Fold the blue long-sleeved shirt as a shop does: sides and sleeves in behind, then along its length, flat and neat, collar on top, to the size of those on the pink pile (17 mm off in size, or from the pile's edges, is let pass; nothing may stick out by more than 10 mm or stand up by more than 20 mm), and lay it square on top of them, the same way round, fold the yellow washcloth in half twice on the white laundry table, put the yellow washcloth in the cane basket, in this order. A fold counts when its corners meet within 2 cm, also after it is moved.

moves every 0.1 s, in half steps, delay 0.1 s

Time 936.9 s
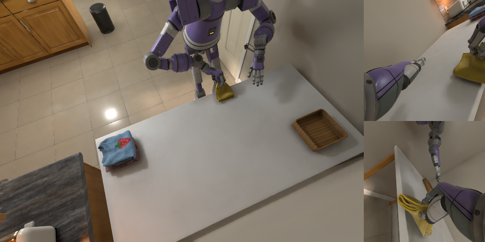C562 R540741447525585453591463481006t517538623i523559625m504559625r488553622e435689456 L592733451496595470510530595029t555396574i527356597m504347602r483355597e626704557

R521476484515510503500 L518512524480494500500
R521474481515510503500 L516512528478494501500
R520472480515510503500i497483494e526490468 L514512532478494501500
R520472480514510502500e526488468 L514512535478494501500
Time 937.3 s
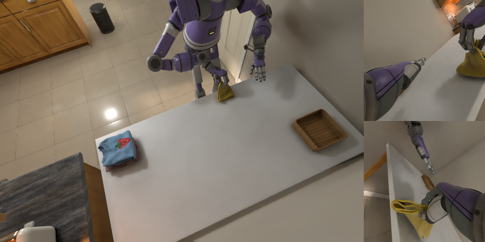C562 R544735443519591463590469469006t516538624i521558626m504559625r488553622e440688450 L596735457497588453505547588029t555396574i527356597m504347602r483355597e621702572

R521470479516512501500i498483493r500499500 L512512536478494501500
R521468479516512498500t503526488m500491496 L508512537480494500500
R522464476516512498500 L507512535479494499500
R522462473516514498500t503527488 L507510532477494500500
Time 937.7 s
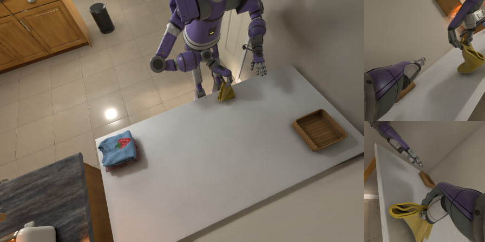C562 R549728439517595472586472457005t515538624i522557625m503558625r488552622e446686444 L598737465499579439502561579029t555396574i527356597m504347602r483355597e608701585

R524462472516514498500 L505508526478494501500
R524462472516514498500 L503508523478494501500
R521462469516514498500 L502506516480494500500
R520466467515514496500 L500504507484496499500
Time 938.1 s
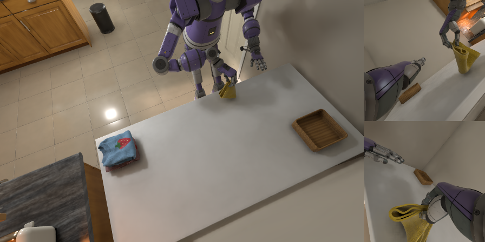C562 R553721433516597481581476446005t515538624i522557625m503558625r488552622e452683439 L599738469501569428498572569029t555396574i527356597m504347602r483355597e595702591

R517468467509512496500 L500502503
R515472466502512493500m501491497e509486488
R508476464494512489500e499492496
R503478460488510484500
